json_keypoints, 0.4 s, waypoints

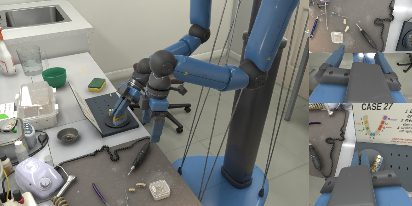R 505 -107 70, 71 18 -68, 26 -97 0, 9. L 481 157 164, 17 -3 -98, -19 -98 0, 94. Base. Camera 795 812 716, -38 -76 -53, -89 45 -1
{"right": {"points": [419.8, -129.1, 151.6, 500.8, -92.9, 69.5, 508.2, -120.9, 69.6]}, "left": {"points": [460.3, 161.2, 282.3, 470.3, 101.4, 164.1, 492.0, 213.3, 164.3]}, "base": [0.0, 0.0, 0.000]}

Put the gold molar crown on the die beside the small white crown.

{"right": {"points": [421.2, -129.3, 153.4, 498.5, -85.8, 69.6, 509.7, -128.3, 69.5]}, "left": {"points": [462.0, 161.2, 282.1, 471.6, 101.2, 164.0, 493.2, 213.1, 163.9]}, "base": [0.2, 0.1, 0.000]}
